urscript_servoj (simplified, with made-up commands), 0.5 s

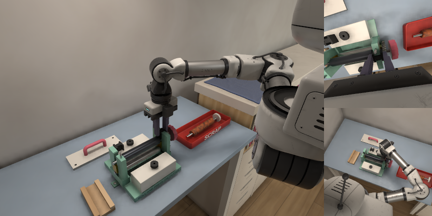R joints 67 96 -84 127 -81 91 61, 622 -21 128, 0 0 -100, -1 -100 0, 28. Torso joints 658. Base. Camera 182 360 555, 65 -57 -50, -66 -75 0
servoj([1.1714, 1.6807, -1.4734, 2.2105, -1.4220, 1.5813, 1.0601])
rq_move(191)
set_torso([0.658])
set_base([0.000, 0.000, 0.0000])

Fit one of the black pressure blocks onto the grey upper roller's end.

servoj([1.1745, 1.6760, -1.4805, 2.2141, -1.4306, 1.5745, 1.0603])
rq_move(158)
set_base([0.000, 0.000, 0.0001])
